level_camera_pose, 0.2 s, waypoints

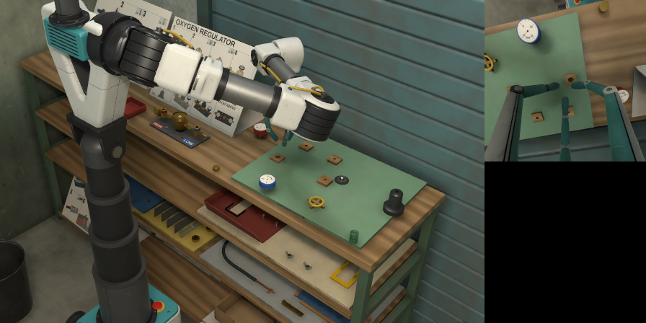R 130 1027 1529, 0 100 0, -11 0 99, 28, tips 0 -20 199, 18 11 199, -18 10 199. Base. Camera 1971, 0 59 81, 100 -1 0
R532757632500600500489500599028t500500500i500500500m500500500 B500500500

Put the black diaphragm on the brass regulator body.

R548757623500600500494500600028
